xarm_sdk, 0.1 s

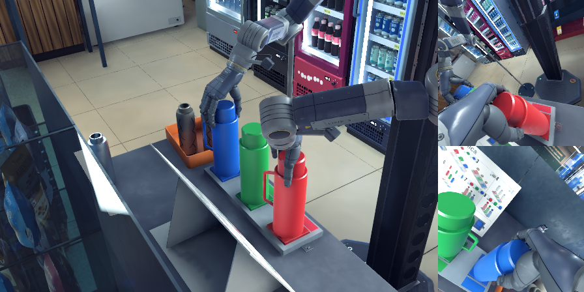R 472 -189 204, 0 0 -100, 100 9 0, 67, tips 17 5 125, 22 88 125, 4 87 125, -12 81 122, -27 83 109. L 456 110 205, 0 -1 -100, 68 74 -1, 67, tips 15 -8 125, 21 -91 125, 3 -90 125, -12 -84 122, -27 -85 109. Base. Camera 955 801 844, -35 -75 -55, -89 45 -6
right.set_servo_cartesian([472.0, -189.4, 203.9, 179.7, -0.1, 95.3])
right.set_gripper_position(596)
right.move_thumb(16.6, 5.3, 124.9)
right.move_index(21.7, 87.9, 125.2)
right.move_middle(3.8, 87.4, 125.3)
right.move_ring(-12.4, 81.0, 121.6)
right.move_little(-27.4, 83.0, 109.3)
left.set_servo_cartesian([456.2, 110.0, 204.8, -179.7, 0.3, 137.4])
left.set_gripper_position(598)
left.move_thumb(15.0, -7.9, 124.6)
left.move_index(20.9, -90.6, 125.2)
left.move_middle(3.4, -90.2, 125.3)
left.move_ring(-12.2, -84.1, 121.6)
left.move_little(-27.4, -85.4, 109.1)
base.move(0.0, 0.0, 0.0)

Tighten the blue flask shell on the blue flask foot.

right.set_servo_cartesian([471.6, -189.5, 202.6, 179.8, 0.0, 72.5])
right.set_gripper_position(467)
right.move_thumb(21.0, 57.3, 110.8)
right.move_index(20.2, 54.9, 119.3)
right.move_middle(4.7, 67.9, 121.7)
right.move_ring(-12.3, 80.8, 121.6)
right.move_little(-27.4, 82.5, 109.3)
left.set_servo_cartesian([455.9, 110.0, 204.2, -180.0, -0.2, 113.8])
left.set_gripper_position(469)
left.move_thumb(19.4, -59.6, 108.8)
left.move_index(20.1, -57.4, 120.6)
left.move_middle(4.2, -71.6, 122.4)
left.move_ring(-12.2, -84.4, 121.6)
left.move_little(-27.4, -85.3, 109.1)
